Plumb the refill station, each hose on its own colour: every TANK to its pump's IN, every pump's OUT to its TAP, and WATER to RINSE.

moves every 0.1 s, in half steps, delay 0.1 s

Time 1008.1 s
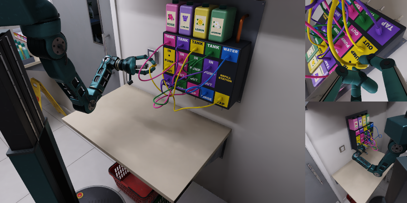C535 R501619499600506507492514599023t500529606i514508650m488507649e418649462

R545466489520510492500
R529480500509506496500
R513494505
hold
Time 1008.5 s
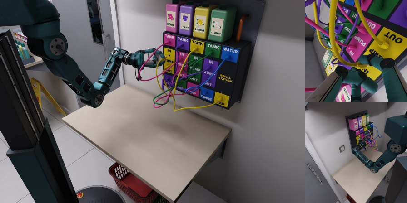C535 R510612497600501501499501600023t500529606i514508650m488507649e422647466

R498500500500500500500
hold
R500500500
R505500507494502507500
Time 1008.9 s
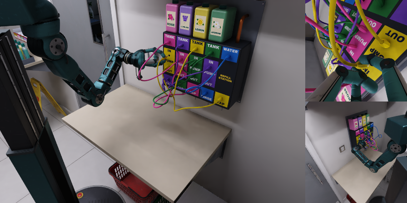C535 R510612497600501500500501600023t500529606i514508650m488507649e423646467

R509498514490504510500
R513498517490504508500
R511498517
R510498512
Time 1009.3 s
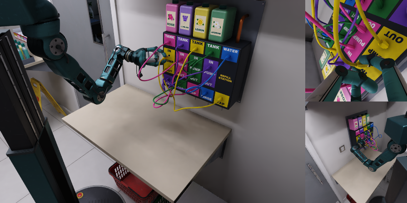C535 R512612499600505498501506600023t500529606i514508650m488507649e425644470

R508500510500498500500
R507500508
R507500508
hold
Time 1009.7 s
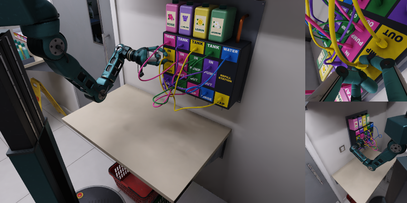C535 R513612501600506498501506600022t500529606i514508650m488507649e426643472

hold
R505502507
R504502509
hold
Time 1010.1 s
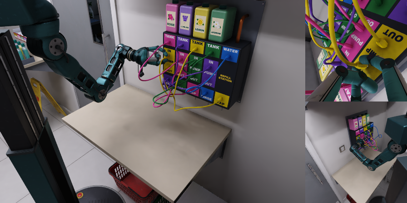C535 R513612501600506498501506600022t500529606i514508650m488507649e426643472

hold
R509500514495498503500
R516500520492496507500
R518500522492496507500
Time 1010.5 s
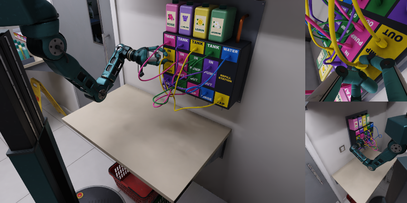C535 R513612502600506498501507600022t500529606i514508650m489507648e426643472

R512502519495496505500
R512502519
R512502519
hold
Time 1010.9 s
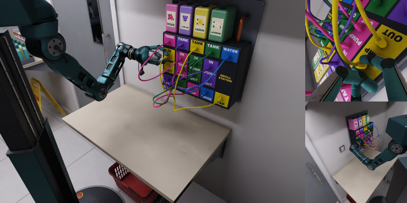C535 R514611502600510499499511599022t500529606i515508650m490506648e427642473

R510502519
hold
R513502523
R517500528
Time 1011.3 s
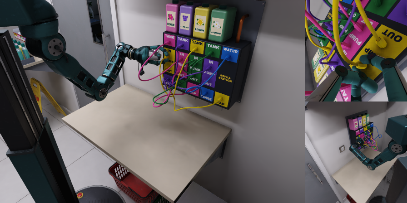C535 R514611503600510499499511599022t500529606i515509650m490506647e427642474

R519500528
R519500528
hold
hold
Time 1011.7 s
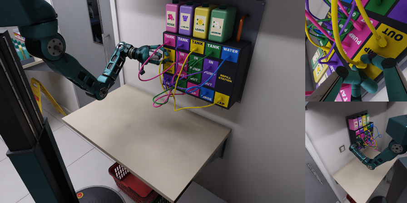C535 R515611503600510499500511599021t500529606i517510651m493504645e428641475

hold
R508500518500498498500
R504498509
R503496507502500498500
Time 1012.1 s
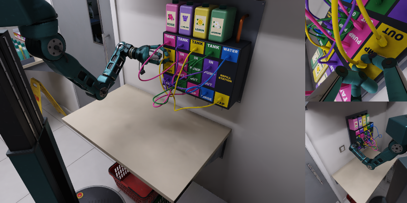C535 R515611503600510500499512599021t500529606i517510651m494504645e428641474

R501496504
hold
hold
hold
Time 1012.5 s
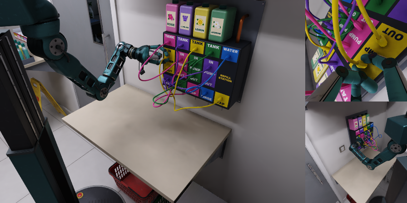C535 R515611503600510499500511599021t500529606i517510651m493504645e428642474

Ri493496496m498501500
Ri504502500m488507500
Ri504503500m489506498
Ri504502500m489506497
Rm490506501
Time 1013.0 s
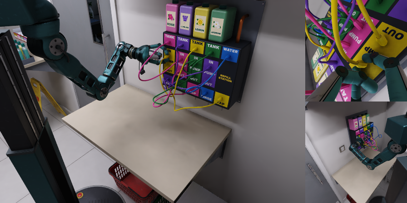C535 R515610504600509500499511599032t500529606i522512652m484509644e428641474

Ri498499499m495503503
Ri497498500m499501505
Rm504498504
Ri494497500m502499503
